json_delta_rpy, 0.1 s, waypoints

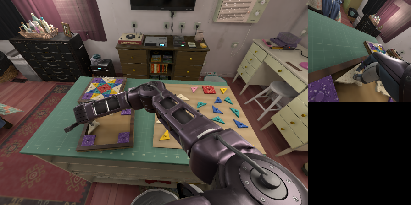R 565 90 892, 0 0 -100, 99 13 0, 1, tips 12 30 105, 13 51 106, 6 37 59, -8 34 53, -18 33 48. Base. Head -28 48. Camera 116 -33 1422, 59 -32 -74, -47 -88 0

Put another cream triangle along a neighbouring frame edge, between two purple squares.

{"arm": {"position": {"x": 0.6, "y": 6.0, "z": -0.2}, "rotation": {"roll": 0.0, "pitch": 0.0, "yaw": -4.4}, "thumb": {"thumb_x": 0.8, "thumb_y": 3.2, "thumb_z": -1.4}, "index": {"index_x": 0.6, "index_y": -4.8, "index_z": -1.2}, "middle": {"middle_x": -0.1, "middle_y": 0.0, "middle_z": 1.2}, "ring": {"ring_x": 0.0, "ring_y": 0.0, "ring_z": 0.3}, "little": {"little_x": 0.2, "little_y": -0.5, "little_z": 0.5}}, "base": {"forward": -0.2, "left": 0.8, "turn_left": 0.0}}
